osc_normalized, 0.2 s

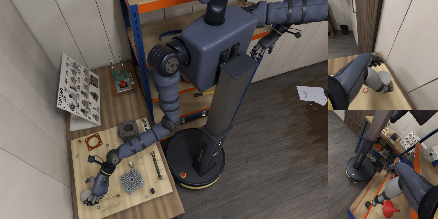R 17 -466 242, 0 0 -100, 13 99 0, 96, tips 15 -12 123, 21 106 124, 4 106 125, -13 107 122, -28 104 102. L -4 760 115, 36 68 -64, 88 -47 0, 79, tips 15 1 124, 21 -93 126, 4 -94 125, -13 -95 121, -28 -95 107. Base. Camera -421 566 1135, 46 -31 -83, -60 -80 -4

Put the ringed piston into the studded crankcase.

[0.000, 0.000, 0.000, 0.000, 0.000, 0.000, -1.00, 0.000, 0.000, 0.000, 0.000, 0.000, 0.000, 0.000, 0.000, 0.000, 0.000, 0.000, 0.000, 0.000, 0.000, 0.000, 0.000, 0.000, 0.000, 0.000, 0.000, 0.000, -0.40, 0.001, -0.076, 0.007, 0.000, 0.045, 0.006, 0.000, 0.024, 0.000, 0.000, 0.025, -0.002, 0.000, 0.000, 0.000, 0.000, 0.000, 0.000]
